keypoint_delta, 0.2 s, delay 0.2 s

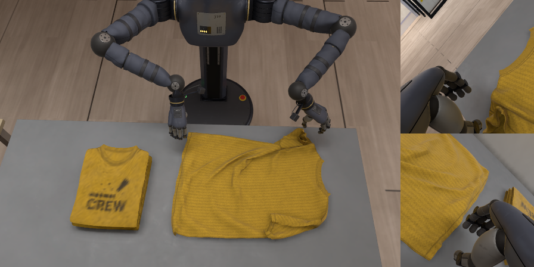R -123 1287 717, 0 100 0, 2 0 -100, 40, tips 15 19 124, 21 74 125, 4 75 125, -12 75 121, -28 77 109. L 426 1271 708, 2 100 -1, -92 2 39, 49, tips 15 -15 125, 21 -79 126, 4 -79 125, -13 -80 121, -28 -81 109. Base. Camera 2179, -3 88 48, 100 4 0

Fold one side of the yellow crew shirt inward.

R537530516500499505501499496t500500500i501500500m500500501r500500500l500500500 L486518495487497496501501508t500500500i500500500m500500500r500500500l500500500 B500500500
